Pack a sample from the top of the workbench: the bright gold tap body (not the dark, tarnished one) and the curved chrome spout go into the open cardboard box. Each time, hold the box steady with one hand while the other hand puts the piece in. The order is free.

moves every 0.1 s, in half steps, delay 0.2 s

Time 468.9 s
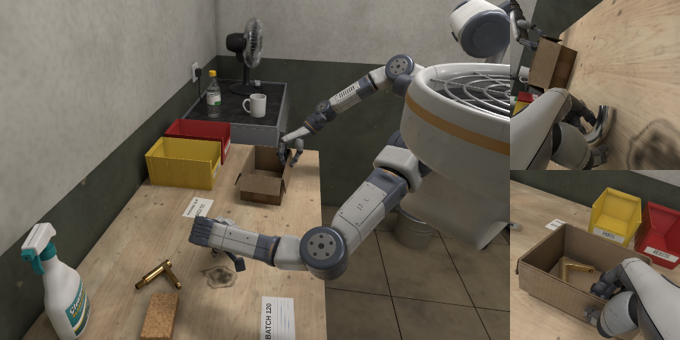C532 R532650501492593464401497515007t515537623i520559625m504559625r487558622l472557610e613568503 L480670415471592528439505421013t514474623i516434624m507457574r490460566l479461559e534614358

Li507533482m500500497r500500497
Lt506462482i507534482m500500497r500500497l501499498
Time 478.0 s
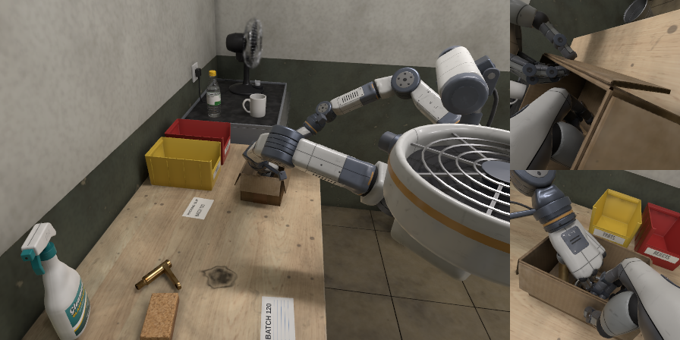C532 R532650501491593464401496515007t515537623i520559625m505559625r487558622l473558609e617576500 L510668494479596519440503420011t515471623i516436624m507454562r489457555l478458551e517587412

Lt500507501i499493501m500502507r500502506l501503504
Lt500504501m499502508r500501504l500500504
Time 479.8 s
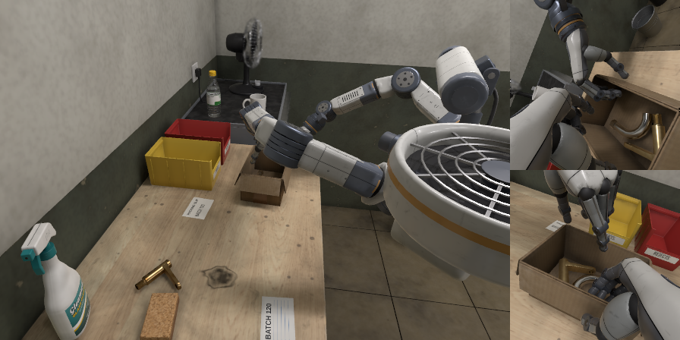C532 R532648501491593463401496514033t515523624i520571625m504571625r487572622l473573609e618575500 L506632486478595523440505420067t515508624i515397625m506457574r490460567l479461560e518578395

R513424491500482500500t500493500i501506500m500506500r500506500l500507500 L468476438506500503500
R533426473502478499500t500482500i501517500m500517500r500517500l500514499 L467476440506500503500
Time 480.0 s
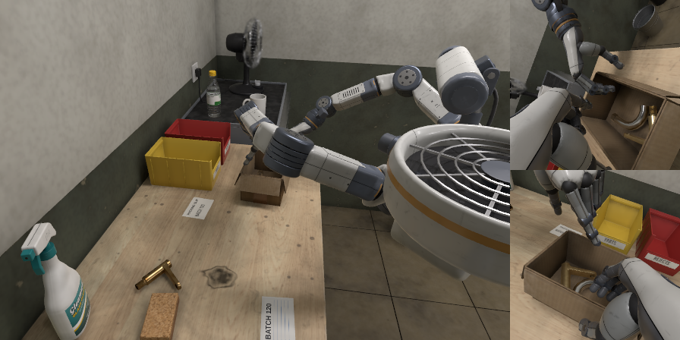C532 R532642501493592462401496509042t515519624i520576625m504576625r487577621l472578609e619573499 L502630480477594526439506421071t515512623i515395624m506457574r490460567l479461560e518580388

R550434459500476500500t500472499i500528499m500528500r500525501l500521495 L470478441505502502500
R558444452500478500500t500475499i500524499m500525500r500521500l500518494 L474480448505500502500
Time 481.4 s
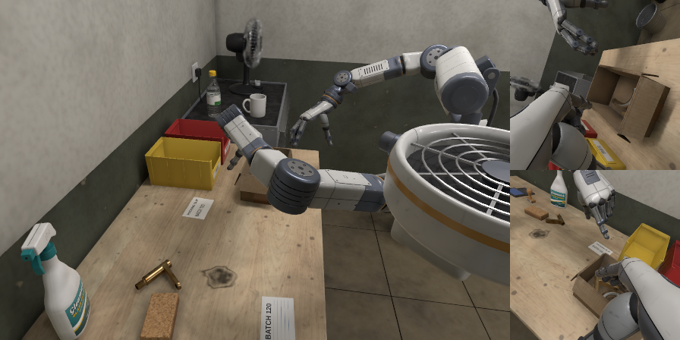C532 R548623488502593463401496485096t515488623i521606624m504606625r487607622l473601604e631559495 L493623463474591531439510422071t515512623i515395624m506457574r490460567l479461560e519586373

hold
hold
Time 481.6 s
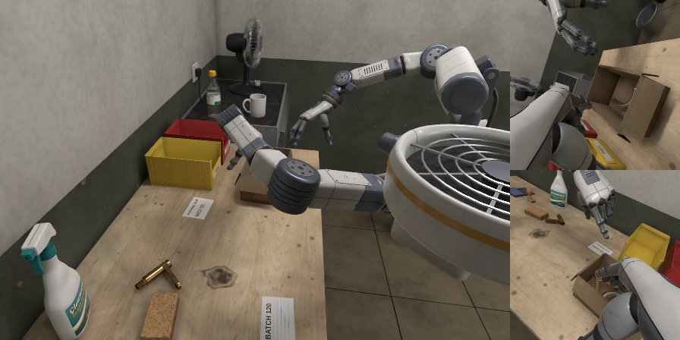C532 R548623488502593463401496485096t515488623i521606624m504606625r487607622l473601604e631559495 L493623463474591531439510422071t515512623i515395624m506457574r490460567l479461560e519586373

hold
hold
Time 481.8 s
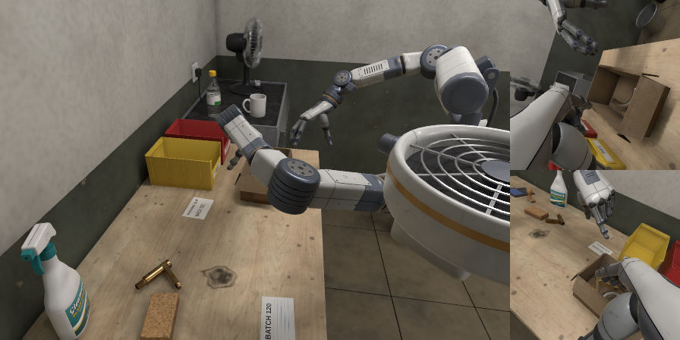C532 R548623488502593463401496485096t515488623i521606624m504606625r487607622l473601604e631559495 L493623463474591531439510422071t515512623i515395624m506457574r490460567l479461560e519586373

done
